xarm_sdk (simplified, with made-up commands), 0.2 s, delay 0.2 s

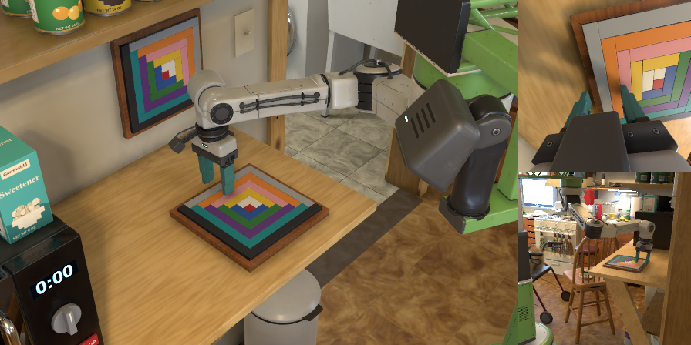R 577 -439 1032, -3 6 -100, -44 89 7, 56. Base. Camera 878 679 1921, -27 -75 -60, -94 34 0
arm.set_servo_cartesian([576.8, -439.4, 1032.2, 176.1, -0.1, -153.6])
arm.set_gripper_position(503)
base.move(0.0, 0.0, 0.0)

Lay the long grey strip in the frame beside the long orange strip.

arm.set_servo_cartesian([576.0, -437.6, 1095.0, 178.0, 0.1, -153.6])
base.move(0.1, -0.1, 0.0)
